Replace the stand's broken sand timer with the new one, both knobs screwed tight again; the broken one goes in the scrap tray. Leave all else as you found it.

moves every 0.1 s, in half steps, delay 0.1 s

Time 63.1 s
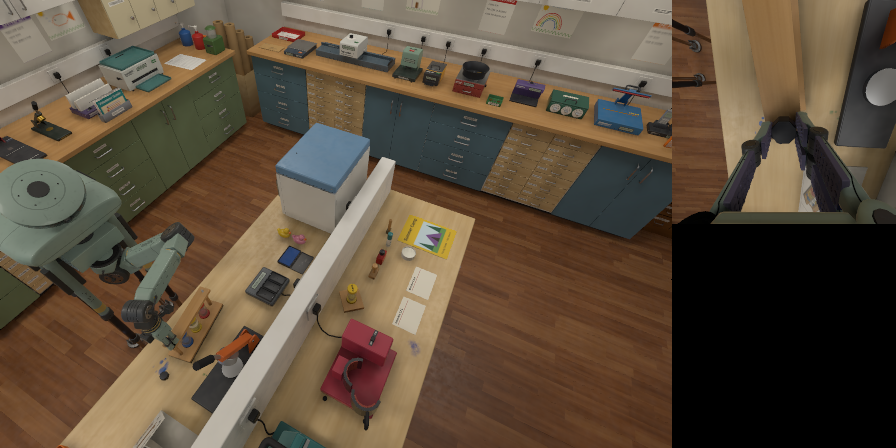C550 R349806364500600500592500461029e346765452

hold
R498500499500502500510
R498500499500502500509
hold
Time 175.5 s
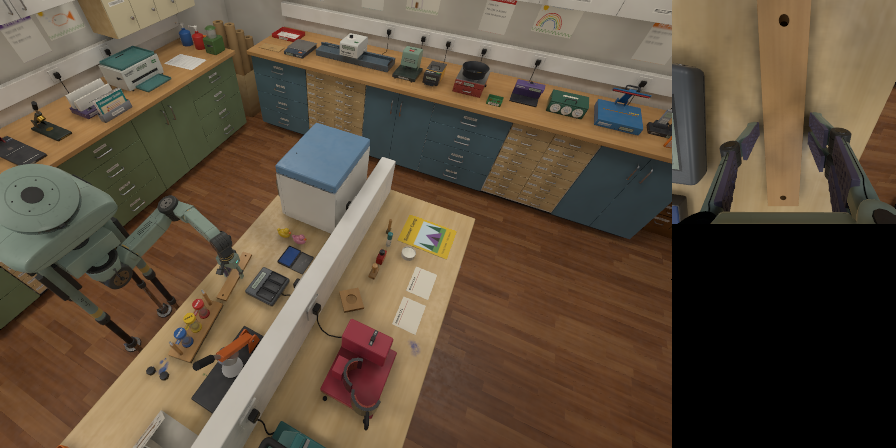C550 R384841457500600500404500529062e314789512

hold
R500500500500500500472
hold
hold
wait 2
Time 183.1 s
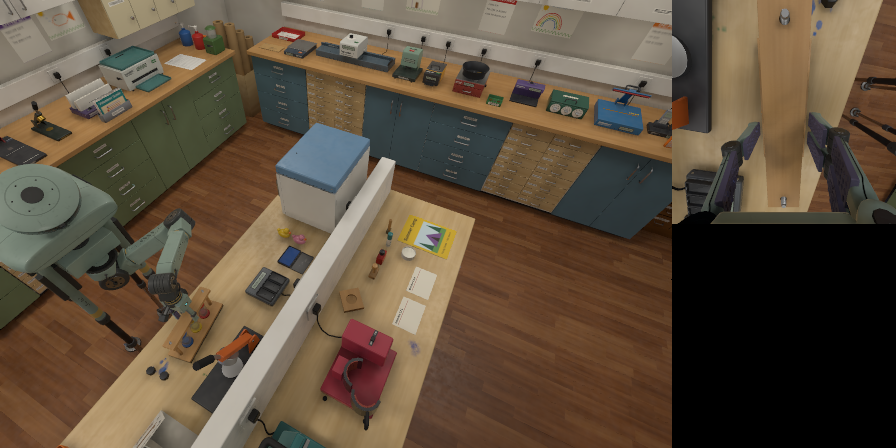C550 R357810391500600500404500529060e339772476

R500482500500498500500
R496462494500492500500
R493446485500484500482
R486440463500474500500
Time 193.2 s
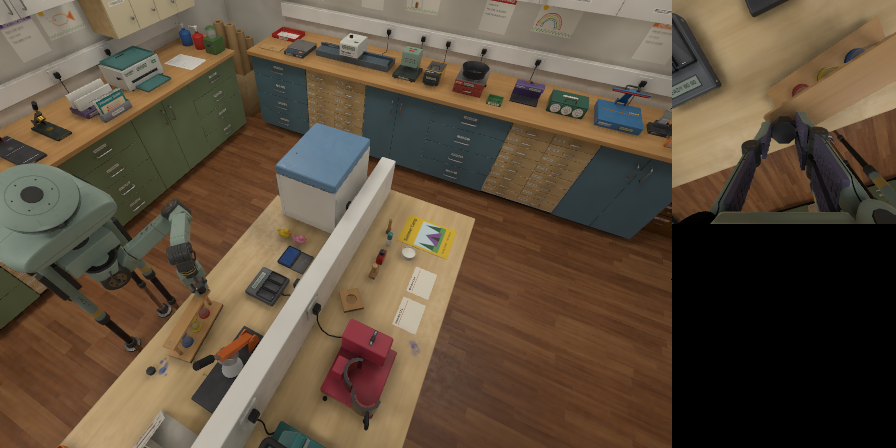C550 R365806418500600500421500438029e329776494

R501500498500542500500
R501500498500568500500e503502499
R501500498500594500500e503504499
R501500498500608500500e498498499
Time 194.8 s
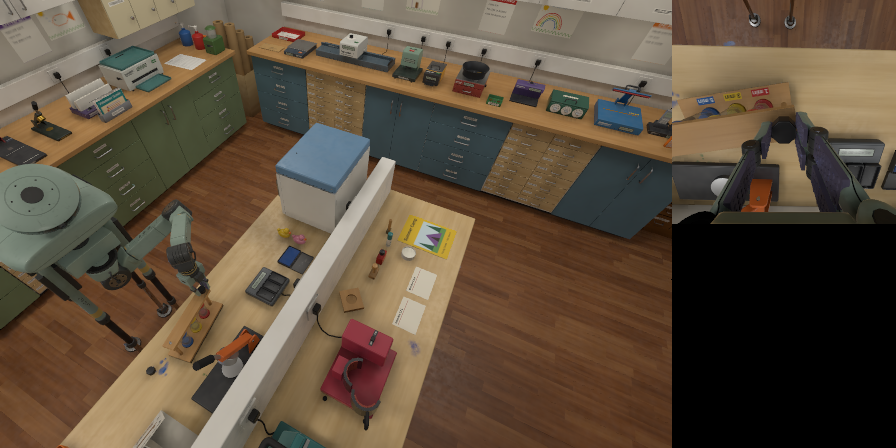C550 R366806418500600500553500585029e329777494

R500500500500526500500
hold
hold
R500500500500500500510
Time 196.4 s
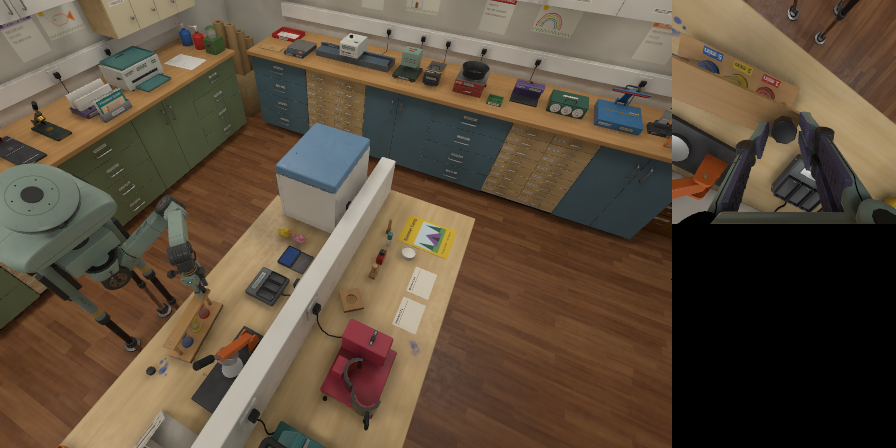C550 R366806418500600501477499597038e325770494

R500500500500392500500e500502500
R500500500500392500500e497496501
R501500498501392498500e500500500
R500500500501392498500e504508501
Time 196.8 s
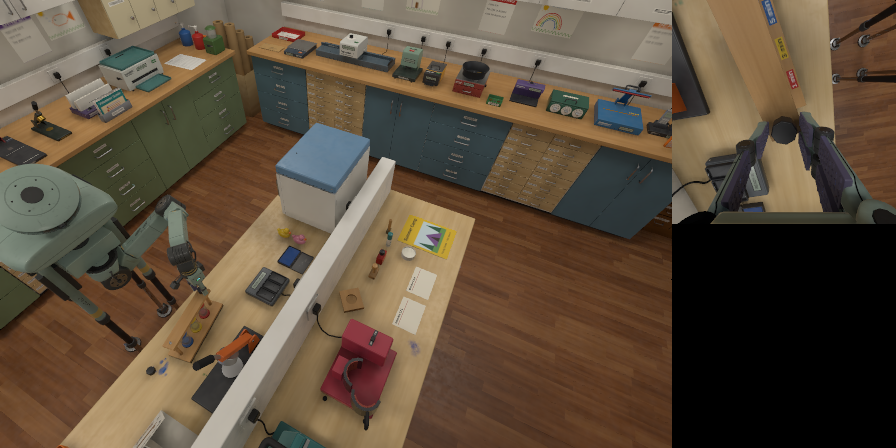C550 R366806418499600500415499553038e324769494

R500500500500392500500e502504501
R500500500500392500500e502502501
R500500500500392500500e497498501
R500500500500394500500e498498499
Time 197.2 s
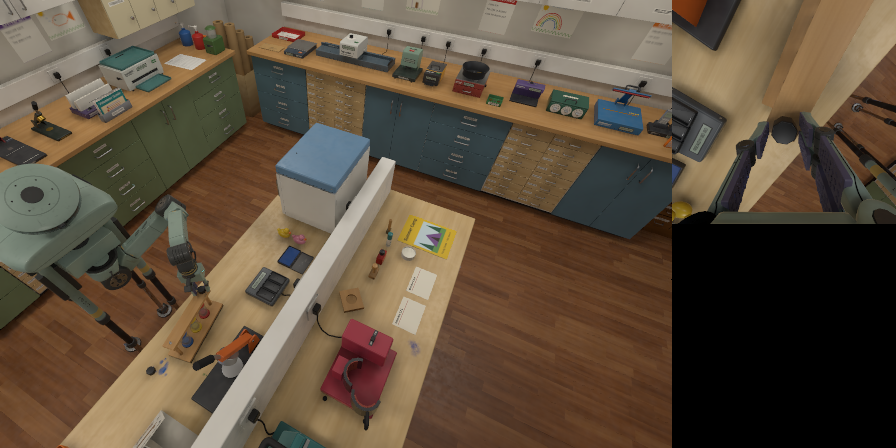C550 R366806418500600500403500477038e325770494

R500500500500392500500e500500500
R498500499500394500500e497496501
R500500500500392500500e500500500
R500500500500394500500e506508500
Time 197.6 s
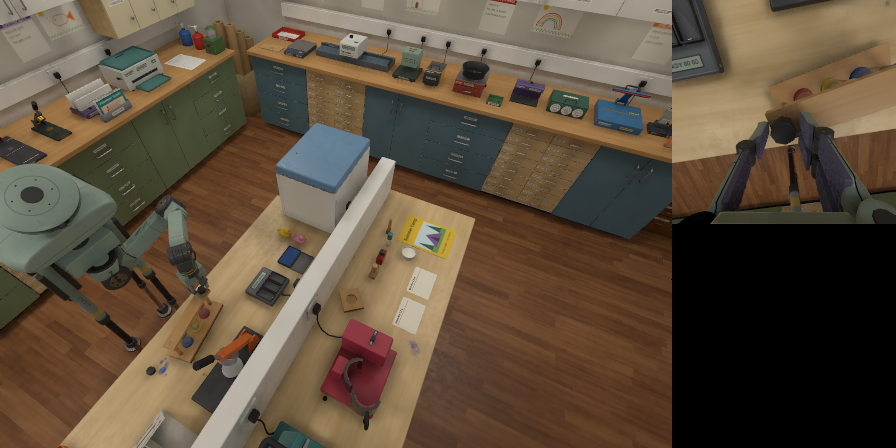C550 R365806418500600500447500415038e324769494

R500500500500392500500e502502501
R500500500500390500500e503502499
R500500500500392500500e498498499
R500500500500392500500e501500498
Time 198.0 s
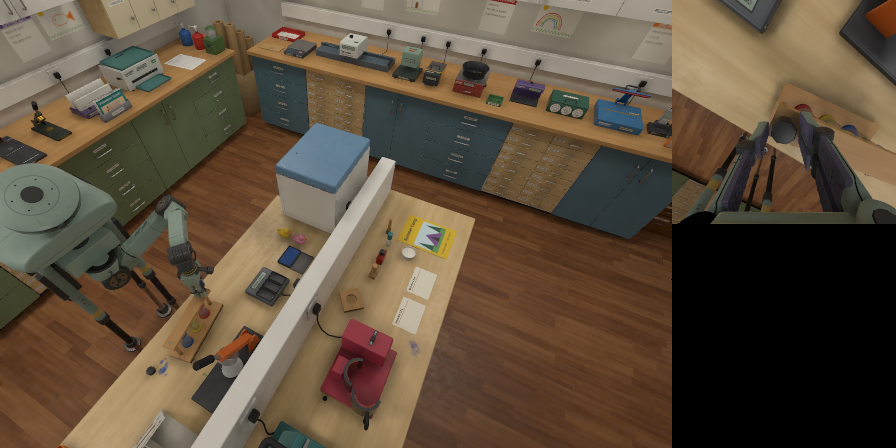C550 R365806418500600500522500402038e325770494

R500500500502392501500e501500498
R500500500500392500500e498496499
R500500500500394500500e500500500
R500500500500400500500e496492501
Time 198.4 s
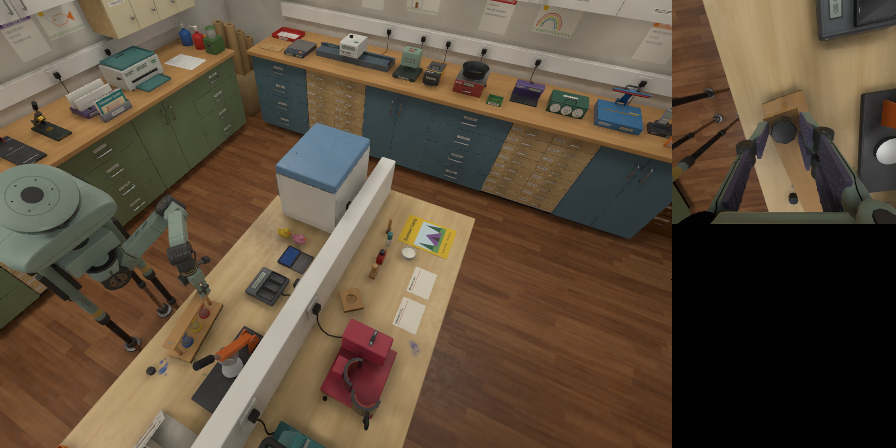C550 R365806417500600500585500447038e324770494

R500500500500436500500
R500500500500476500500
hold
R500500500500500500486
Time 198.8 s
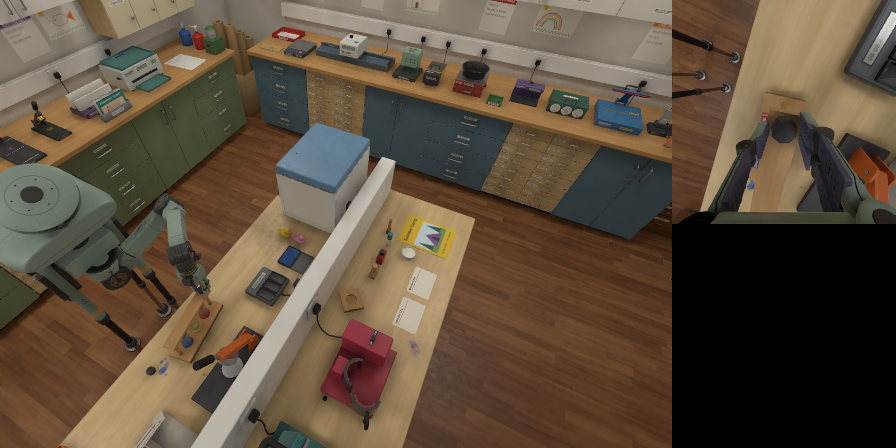C550 R365806417500600500600500492038e323768494

hold
hold
hold
hold
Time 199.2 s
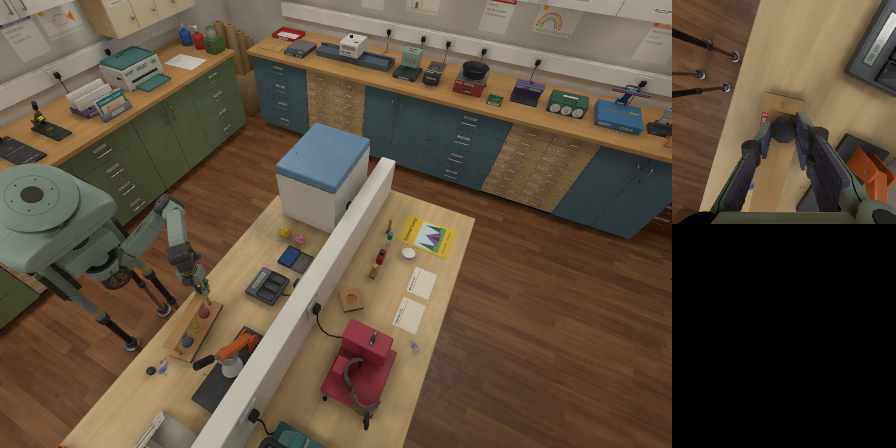C550 R365806417500600500600500493029e323768494

hold
R500500500500508500493
R500500500500544500500
R500500500500584500500
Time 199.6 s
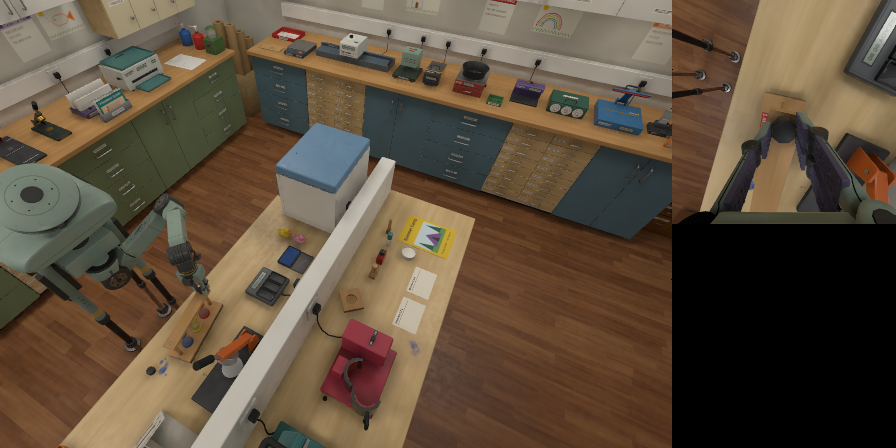C550 R365806417500600500600500491029e323768494

R500500500500604500500
R500500500500608500500e518528498
R500500500500608500500e509514499
R502500501500608500504e503504499
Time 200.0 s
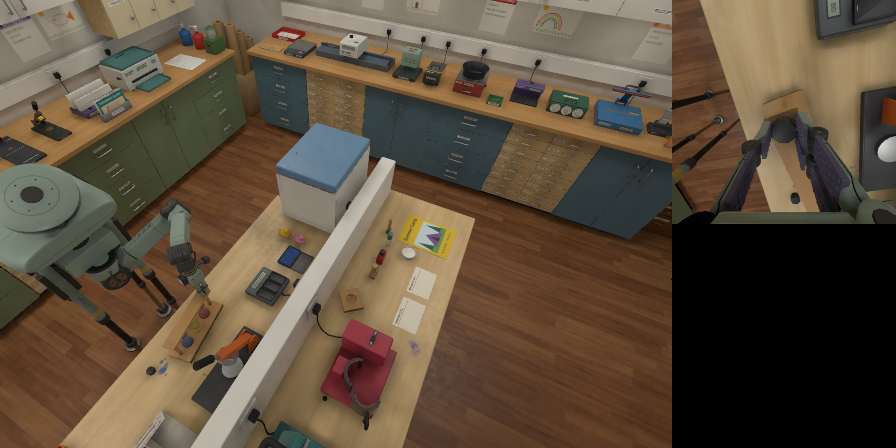C550 R365806417500600500572500430029e328775494

R502500501500610500500e498498499
R502500501500608500500e500502500
R502500501500610500500e498496499
R503500499500608500500e500498500
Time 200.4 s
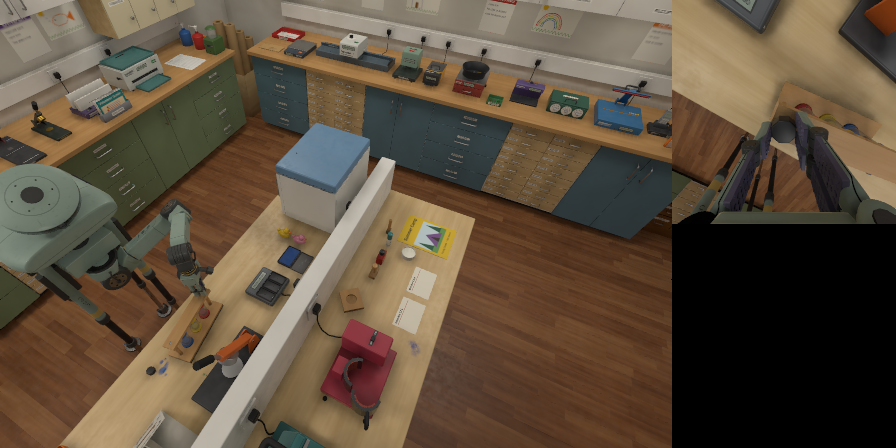C550 R365806418500600500501500400029e328776494

R501500498500608500500e500498500
R501500498500608500500e498496499
R501500498500608500500e503502499
R501500498500608500500e500498500
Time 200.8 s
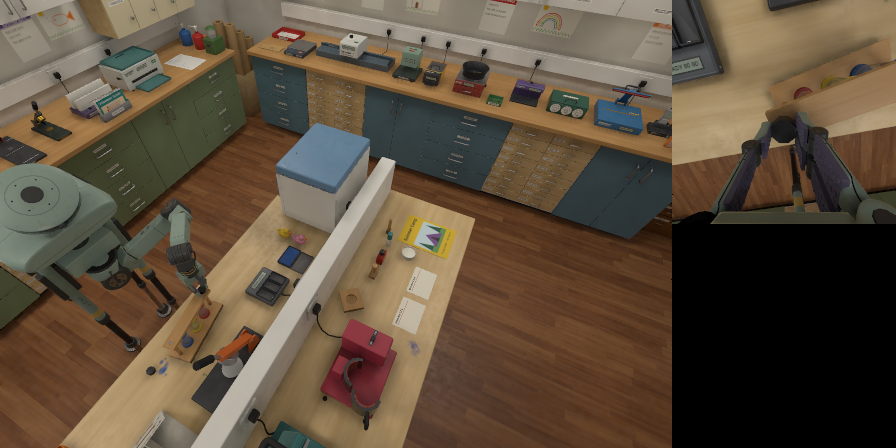C550 R365806418500600500430500429029e328775494

R501500498500606500500e501498498
R501500498500608500500e499496497
R501500498500610500500e499496497
R499500497500608500500e503502499
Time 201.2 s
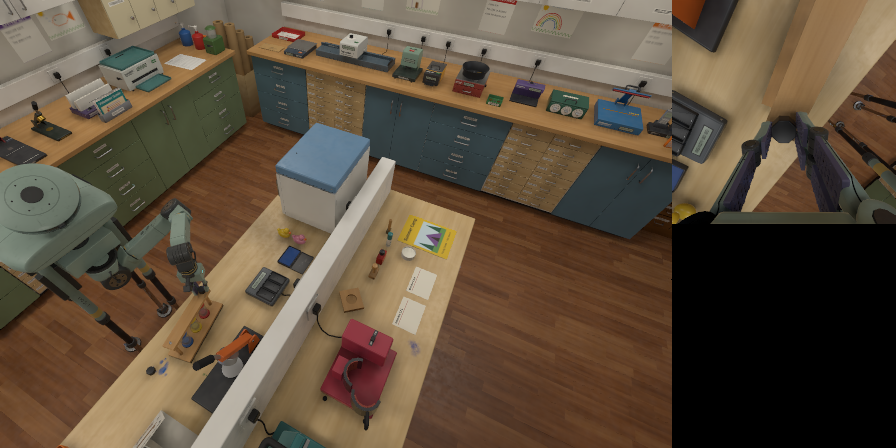C550 R365806418500600500400500500029e328776494

R499500497500608500500e501498498
R499500497499606502500e501498498
R499500497500608500500e500500500
R499500497500608500500e498496499
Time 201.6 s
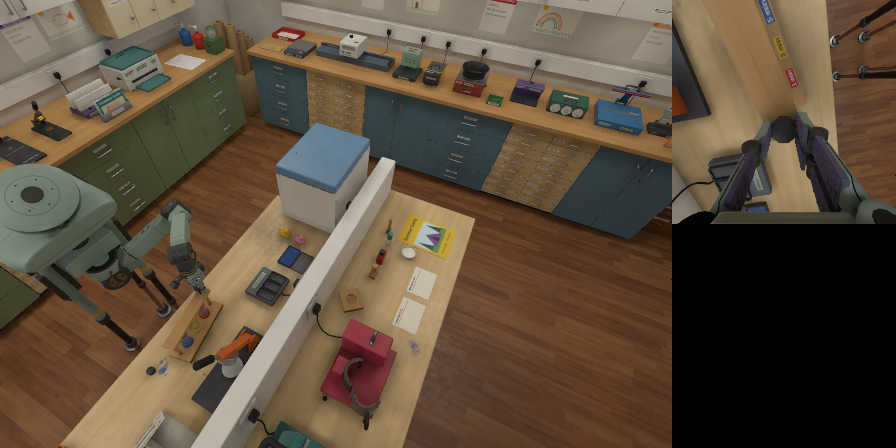C550 R366806418500600500429500571029e328775494

R499500497499608502500e503502499
R499500497500610500500e503504499
R498500499500608500500e505506498
R498502499499608502500e500500500
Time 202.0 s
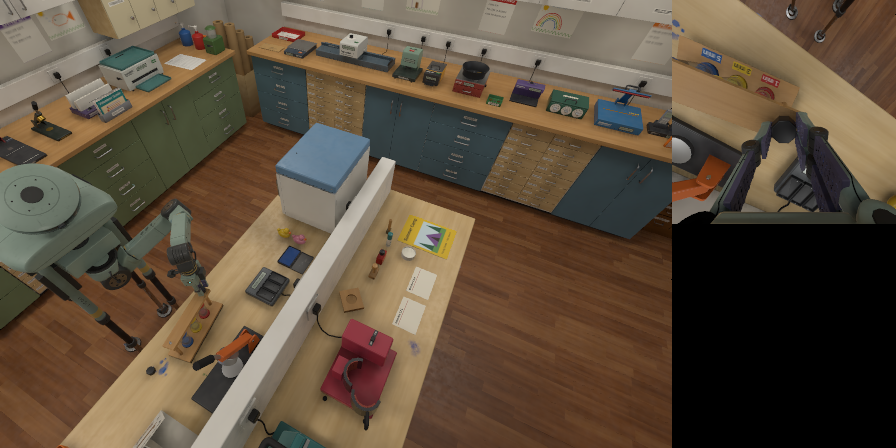C550 R366806418500600500500500600029e328776494

R498502499500608500500e505506498
R498502499500600500500
R498500499502562501500
R498500499502524501500
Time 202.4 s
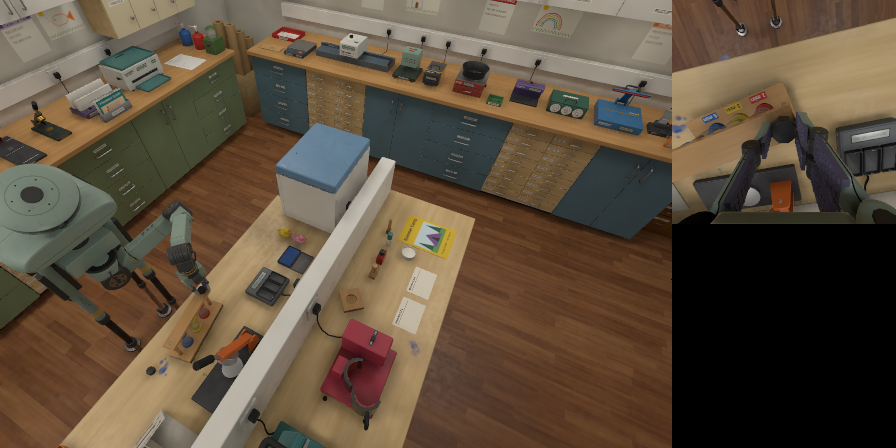C550 R366806418500600500570500571029e330779494

hold
hold
R498500499500500500510
R498500499500500500509
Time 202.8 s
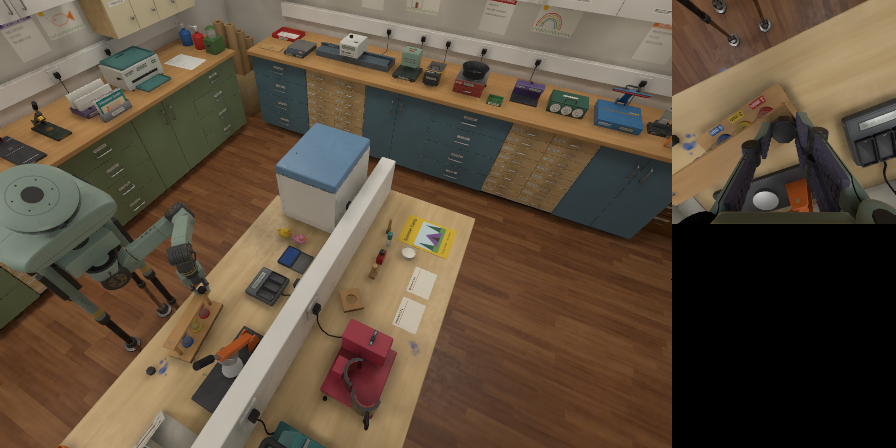C550 R366806417500600500577500563029e331780493

hold
hold
R500502500500492500500
R500500500500456500500
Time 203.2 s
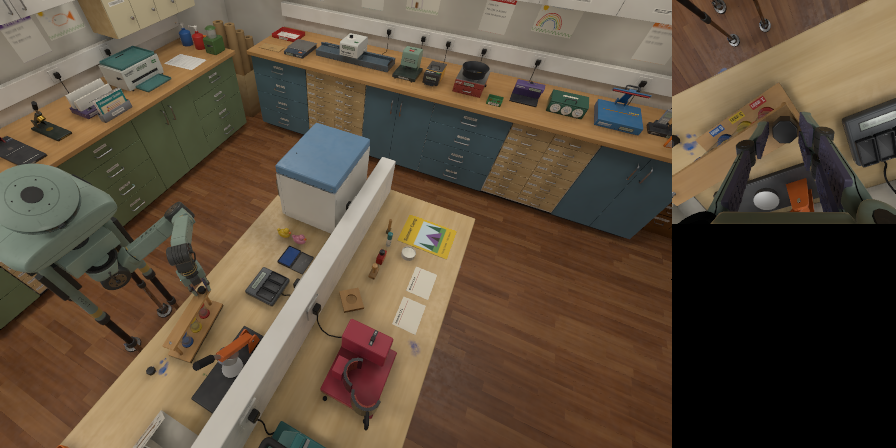C550 R365806417500600500577500563038e331780493

R500500500500416500500e477462504
R499500502500394500500
R501500503500392500500
R502498501500392500500e483474500
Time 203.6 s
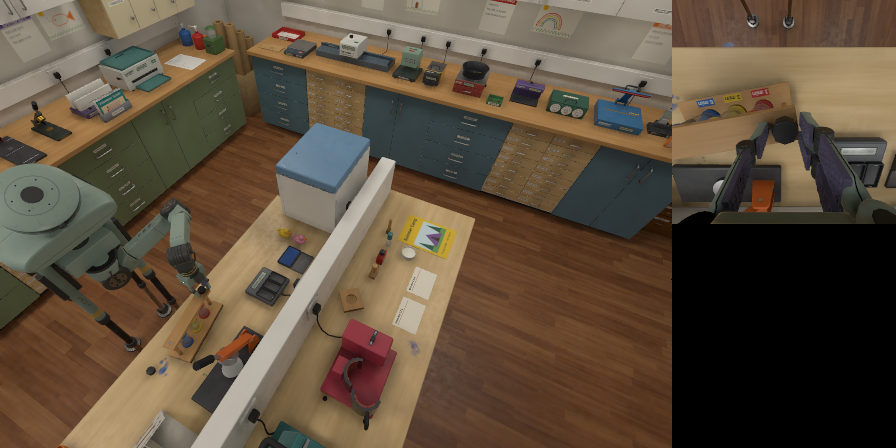C550 R365806417500600500537500593038e327774494

R500498500500392500500e489486500
R500500500500394500500e497498501
R500500500500392500500e501502503
R501500498500392500500e497496501
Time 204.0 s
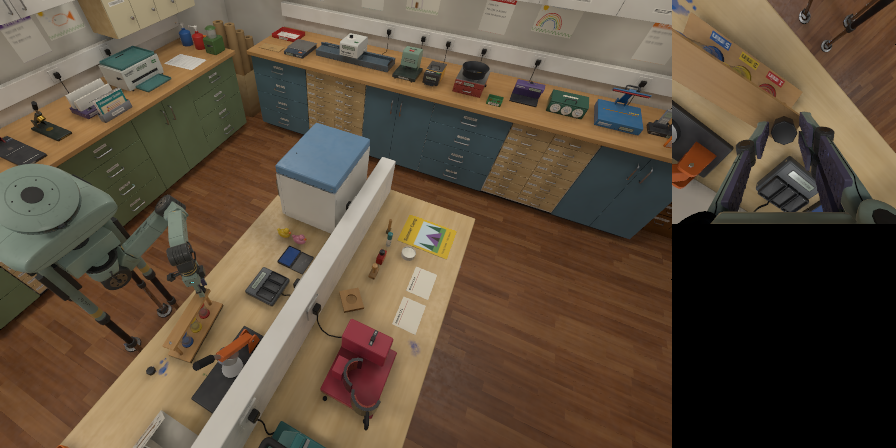C550 R365806418500600501461499592038e325770494

R500500500500392500500e500500500
R500500500501390498500e497498501
R500500500501394498500e497500501
R500500500500392500500e500500500
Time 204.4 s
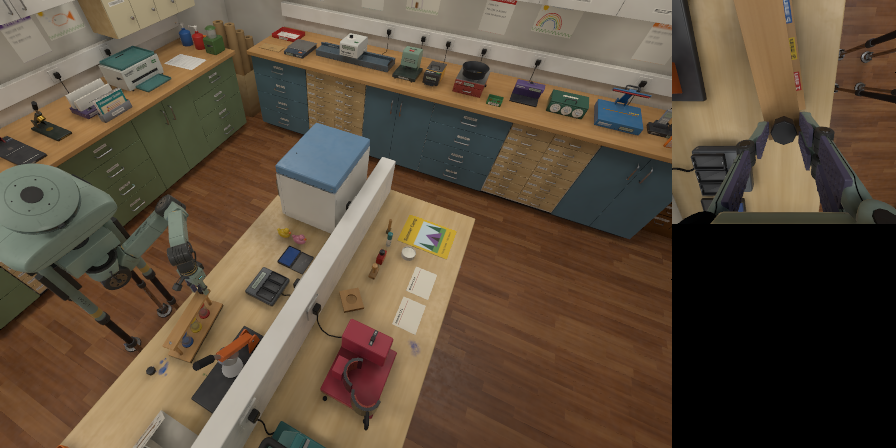C550 R365806418500600500407500538038e324769494

R500500500500394500500e502504501
R500500500500392500500e504506501
R500500500500392500500e502504501
R500500500500390500500e497496501
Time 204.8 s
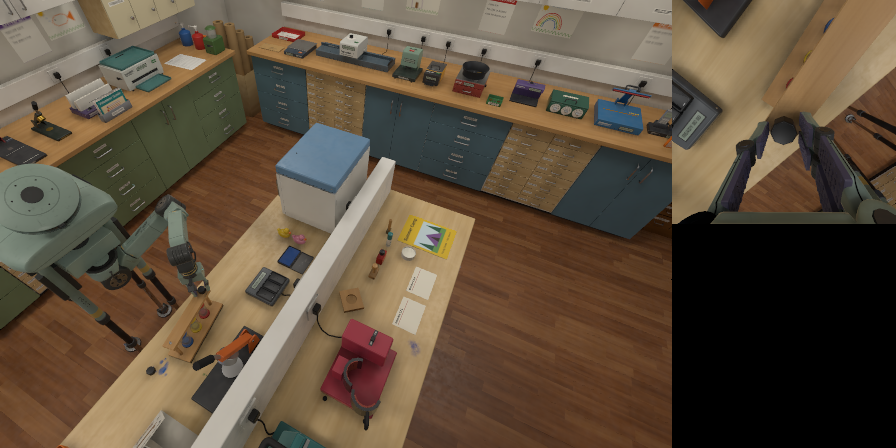C550 R365806418500600500408500461038e325770494

R500500500500392500500e500500500
R500500500500392500500e498498499
R500500500500394500500e500500500
R500500500501392498500e500500500
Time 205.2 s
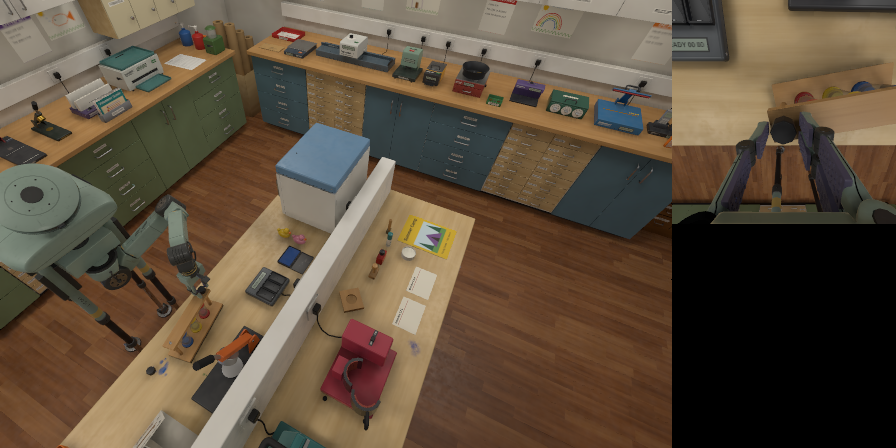C550 R365806418500600500463500407038e324770494

R500500500500394500500e498496499
R500500500500394500500e501500498
R500500500500394500500e506508500
R500500500500394500500e503502499
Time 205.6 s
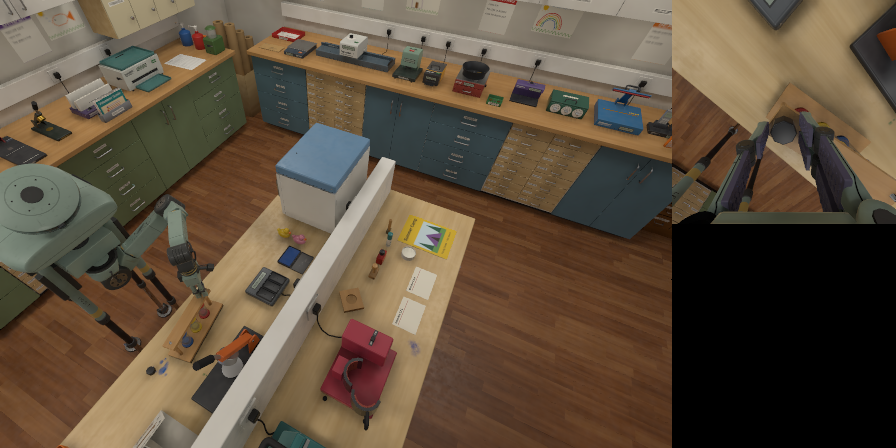C550 R365806418500600500540500408038e324769494

R500500500500392500500e503502499
R500500500500392500500e498496499
R500500500500400500500e501498498
R500500500500438500500e503502499
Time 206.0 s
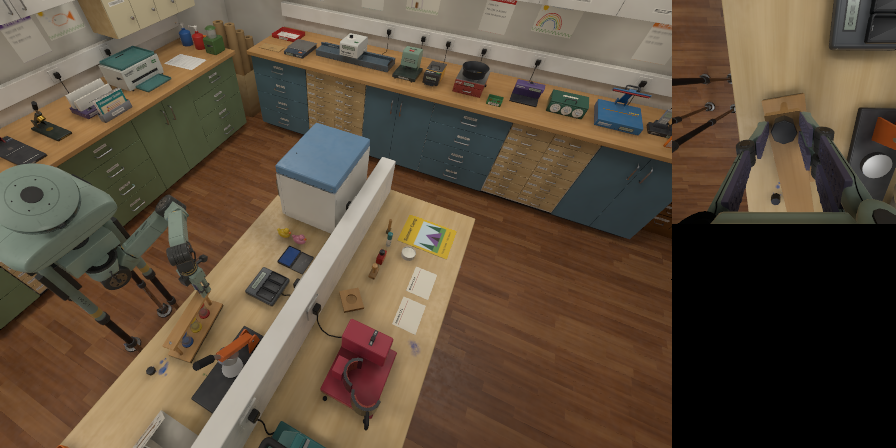C550 R365806417500600500593500464038e324770494

R500500500500474500500
hold
R500500500500500500486
hold
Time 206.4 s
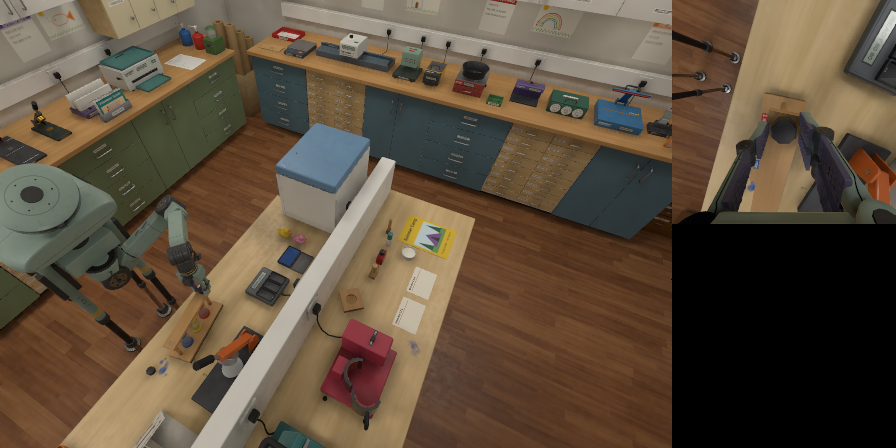C550 R365806418500600500600500491038e325770494

hold
hold
hold
hold
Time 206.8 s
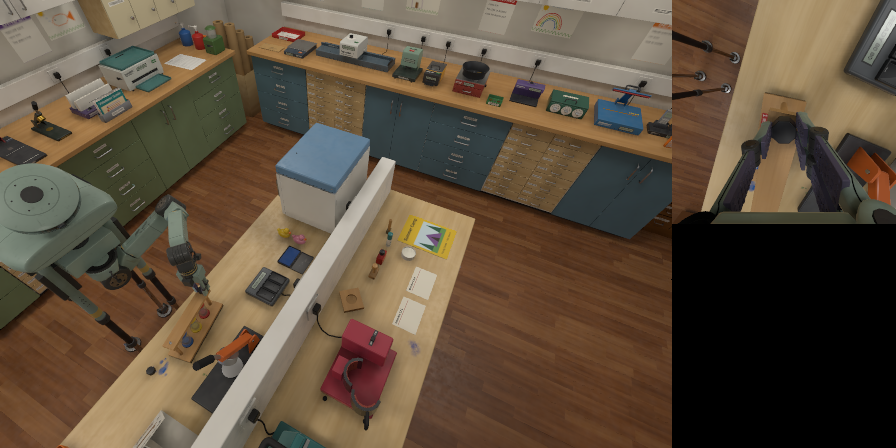C550 R365806418500600500600500491029e325770494

R500500500500508500493
R500500500500544500500
R500500500500584500500
R500500500500602500500e520532497
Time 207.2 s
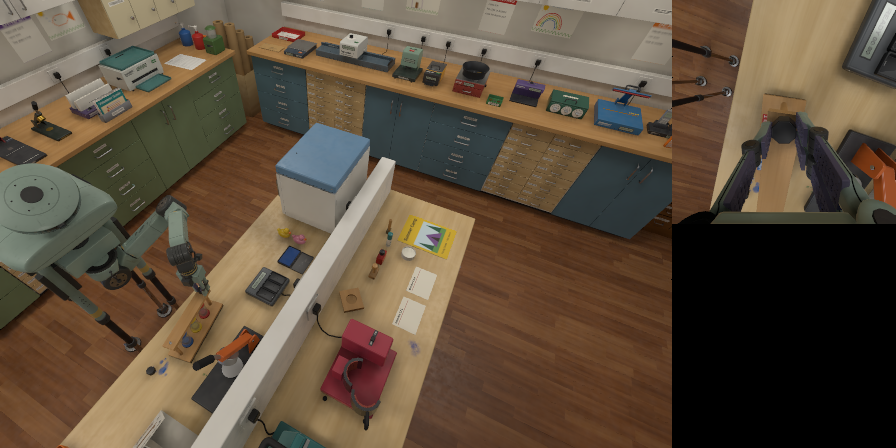C550 R365806418500600500598500478029e326771494

R500500500500608500500e511520500
R500500500500608500500e503502497
R500500500500610500500e501498498
R500500500500606500500e500500500
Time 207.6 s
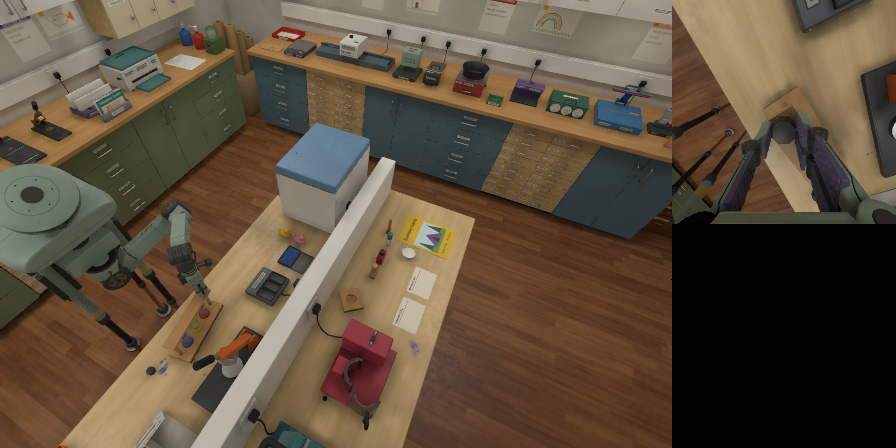C550 R365806418500600500555500416029e328776494

R500500500500606500504e498496499
R500500500500610500500e501500498
R501500498500608500500e498496499
R501500498500610500500e503502499
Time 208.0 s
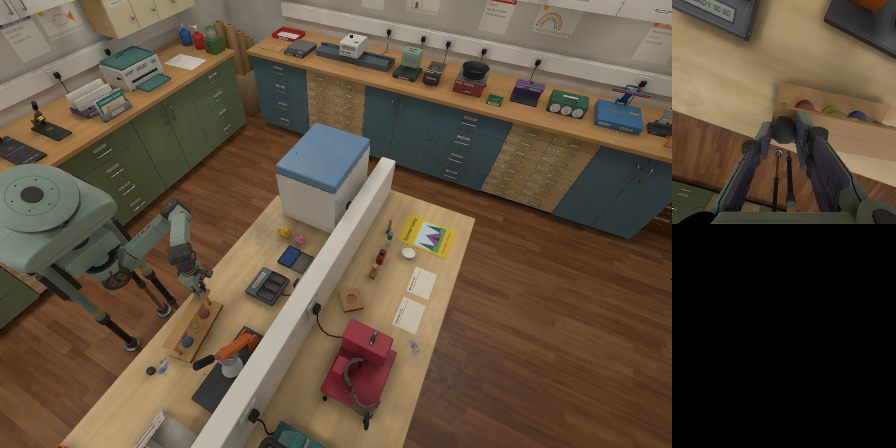C550 R365806418500600500481500402029e328776494

R501500498500608500500e501498498
R501500498500608500500e498496499
R501500498500608500500e501500498
R501500498500606500500e501498498
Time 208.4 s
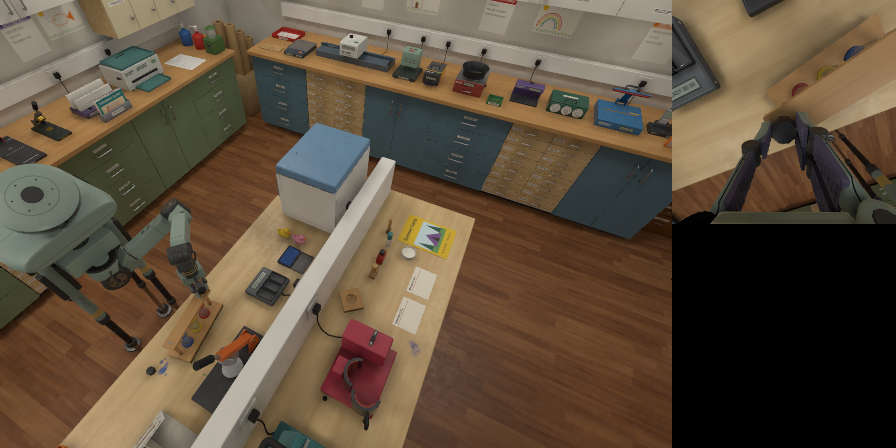C550 R365806418500600500416500446029e328775494

R501500498500608500500e503500499
R501500498500608500500e500498500
R501500498500610500500e505506498
R501500498500608500500e503504499
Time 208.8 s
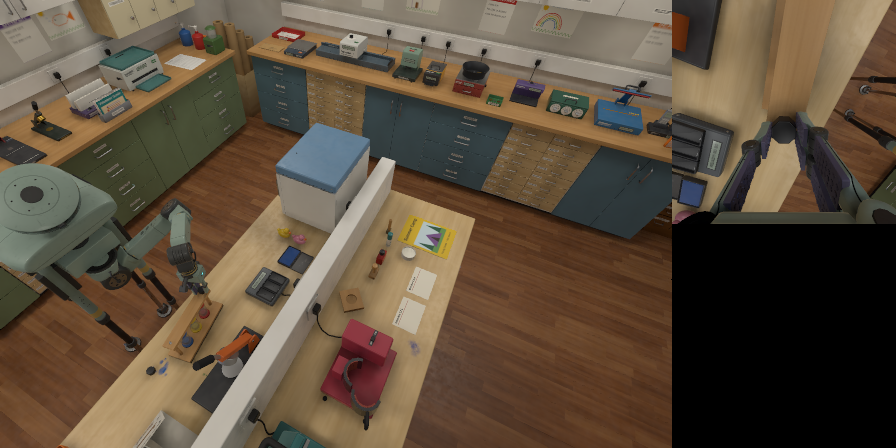C550 R365806418500600500402500520029e328776494

R499500497500606500500e500500500
R499500497500608500500e501500498
R499500497500608500500e498496499
R499500497500610500500e500500500
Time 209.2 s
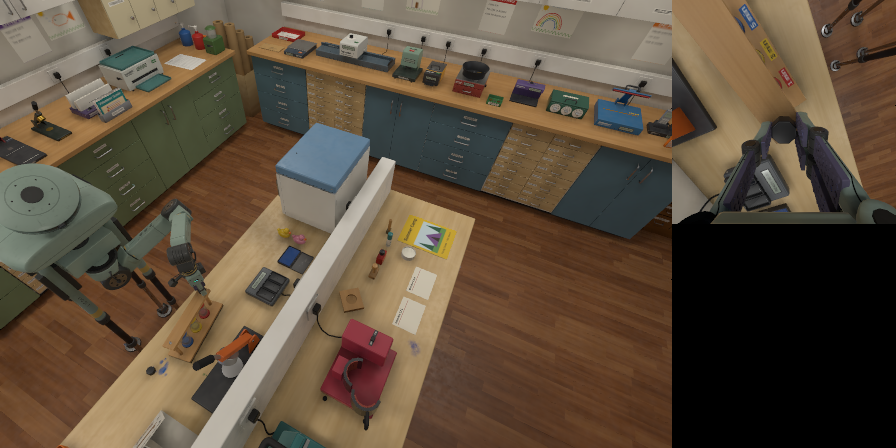C550 R366806418500600500445500583029e329776494

R498500499500606500500e500498500
R498500499500608500500e498496499
R498500499500606500500e503502499
R498500499500610500500e512518496
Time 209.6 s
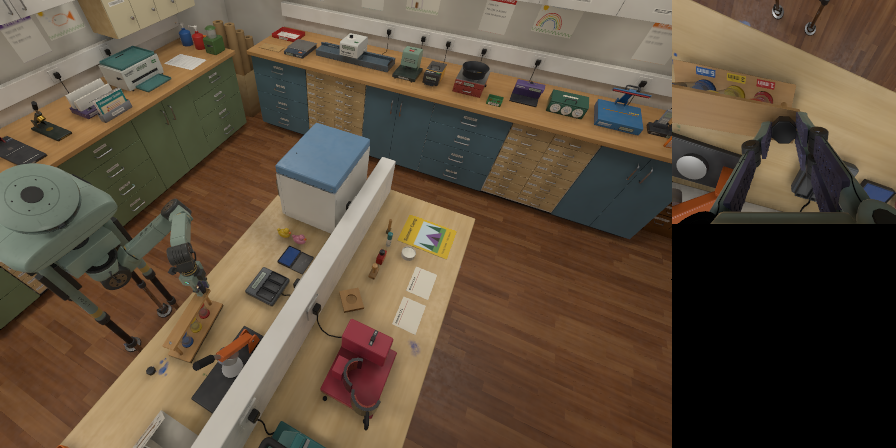C550 R366806418500600500520500598029e328776494

R498500499500600500500e508510496
R498500499500564500500e498496499
R500500500500526500500
hold
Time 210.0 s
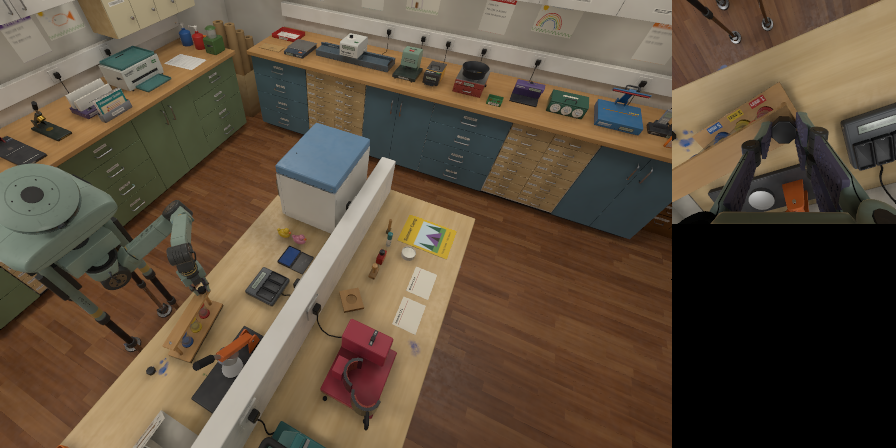C550 R366806418500600500576500565029e329777494

hold
R498500499500500500510
R498500499500500500509
hold
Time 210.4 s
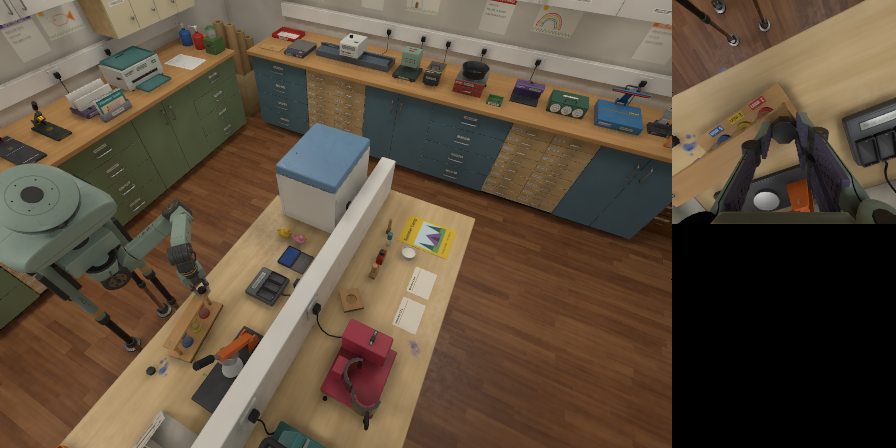C550 R365806418500600500578500563031e329777494

hold
R502500501500492500500
R502500501500456500500
R500500500500416500500e476460502
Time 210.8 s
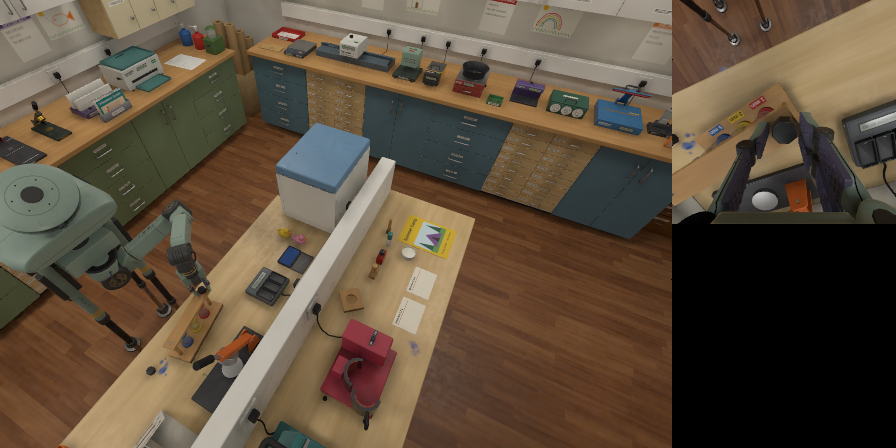C550 R366806417500600500575500567038e329777494

R498500499500394500500
R500500500500392500500e483474500
R500500500500392500500e492488499
R502500501500394500500e498498499
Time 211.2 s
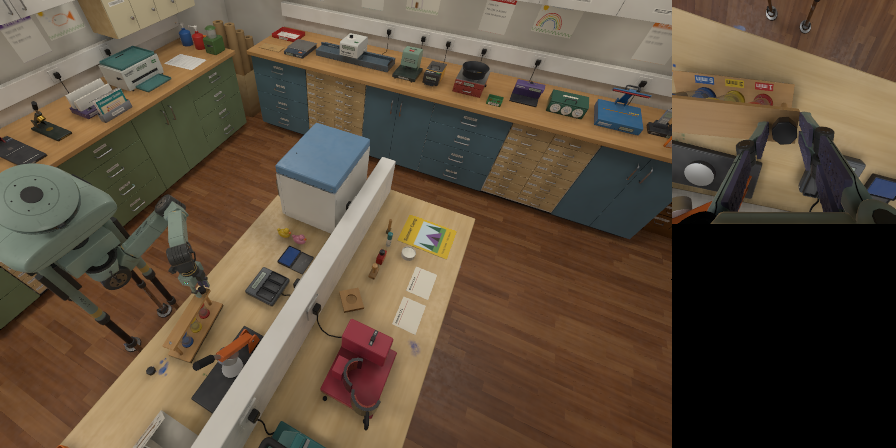C550 R365807418500600500509500600038e324770494

R500498500500392500500e506508500
R500500500500392500500e504506501
R500500500500392500500e500500500
R500500500500392500500e500502500
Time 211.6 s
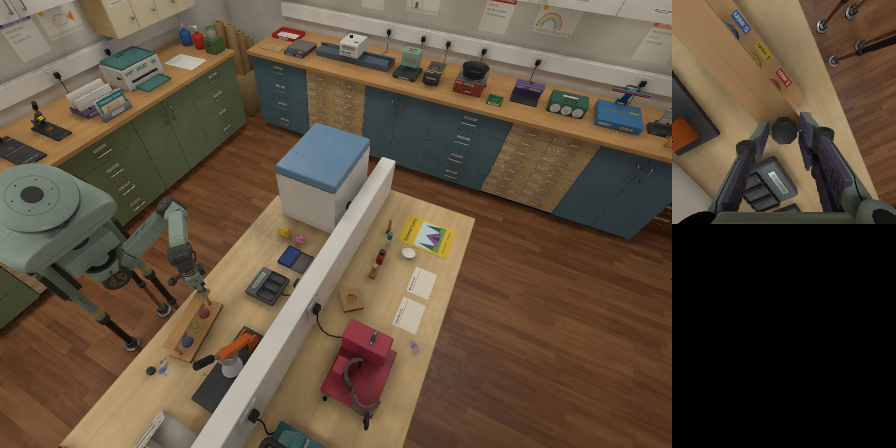C550 R366807418500600500436499577038e325770494

R500500500500394500500e497498501
R500500500500392500500e500500500
R500500500500392500500e497498501
R500500500500394500500e500500500
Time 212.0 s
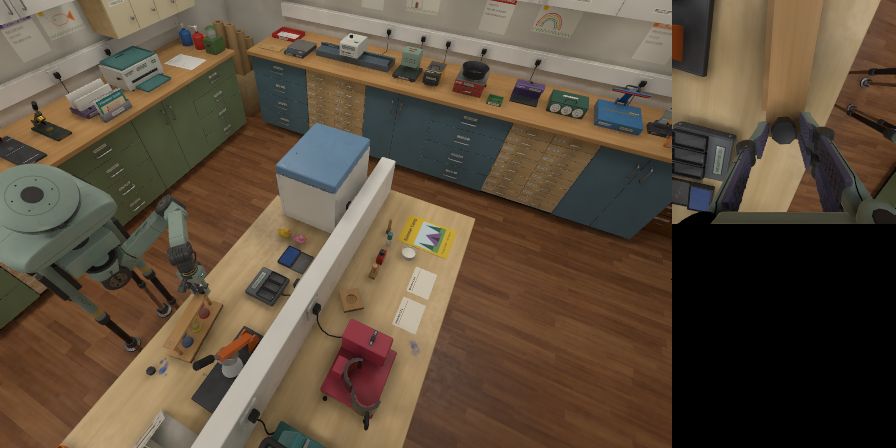C550 R365806418500600500400500509038e324770494

R500500500501394498500e503502499
R500500500501392498500e497496501
R500500500500394500500e500500500
R500500500500394500500e504508499
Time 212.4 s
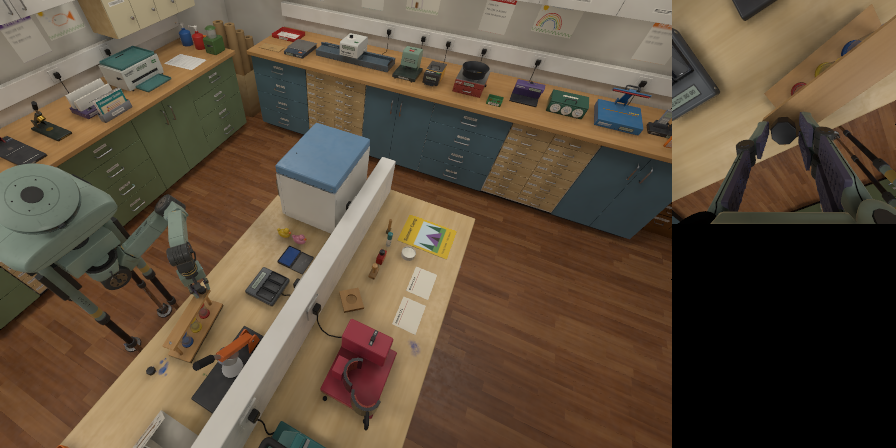C550 R366806418500600500423500436038e324769494

R500500500500392500500e500502500
R500500500500390500500e502502501
R500500500500392500500e500498500
R500500500500392500500e500500500
